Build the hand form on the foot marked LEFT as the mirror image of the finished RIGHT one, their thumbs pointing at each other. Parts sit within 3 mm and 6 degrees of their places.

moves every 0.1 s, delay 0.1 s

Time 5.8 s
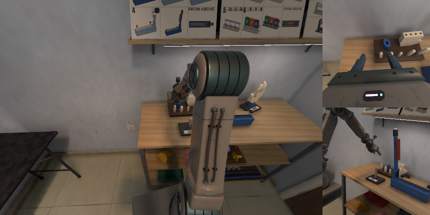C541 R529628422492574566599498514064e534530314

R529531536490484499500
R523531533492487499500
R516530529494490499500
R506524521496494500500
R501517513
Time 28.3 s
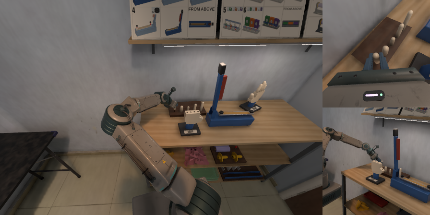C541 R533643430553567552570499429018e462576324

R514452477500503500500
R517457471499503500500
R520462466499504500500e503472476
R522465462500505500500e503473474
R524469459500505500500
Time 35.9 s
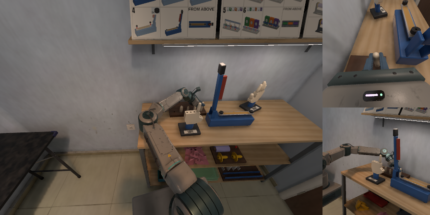C541 R588649433582555515519499402017e486614355

R494464493500499500500e491473493
R486458484500498500500
R478459475500497500500
R473462469500497500500
R472464467500497500500
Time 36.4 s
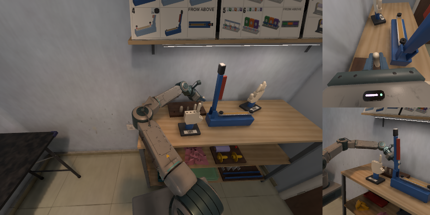C541 R583633427581555518522499402017e478601349

R472467466500497500500
R471468465500497500500
R470470464500497500500
R469471464499497500500
R468475463499496500500
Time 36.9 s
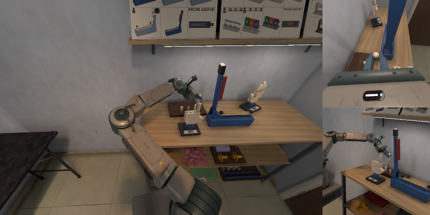C541 R568616410580556523528500404017e462588331

R469479462500496500500
R476484463500496500500e480484455
R486488467499497500500
R499495480
R508501492500500500500
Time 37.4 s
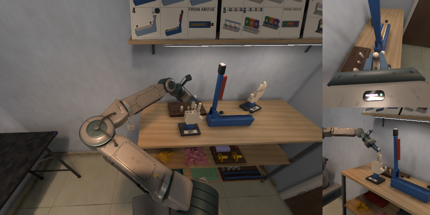C541 R555606390578556529535500406017e450578308

R509503499
hold
hold
hold
hold
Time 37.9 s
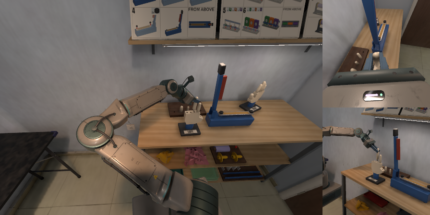C541 R557606389578556529535500406017e451578309

R503502502500499500500
R506505503500498499500
R505507502
R502507500
R500507499
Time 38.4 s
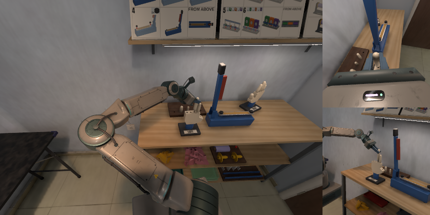C541 R559608390578556530537499407017e452577309

R500507500
hold
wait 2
R500500500
hold
R500504500
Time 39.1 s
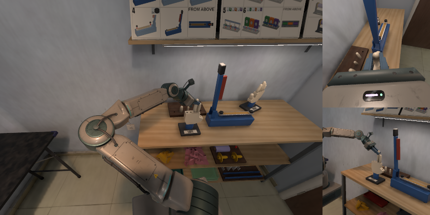C541 R559610390578556530537499407017e451578310

R500507501
R500509501
R500508500
R500506500
R500503500500500500510
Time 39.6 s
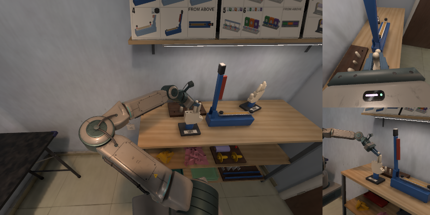C541 R559614390578555530537499407017e451580310

hold
hold
hold
hold
hold
R496496499
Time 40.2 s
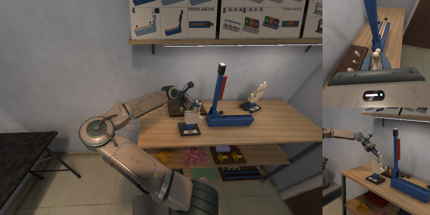C541 R559614390578556530537499407027e451580310

R491490496
R482482493
R478478494
R481490508500498500500
R491507525500496501500
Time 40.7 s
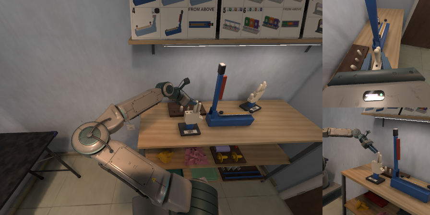C541 R551607390577555531538499407027e448581305

R504524536500496501500e511501524
R512531539500496500500
R515534538500495500500
R515535539500495501500
R516535538500495501500
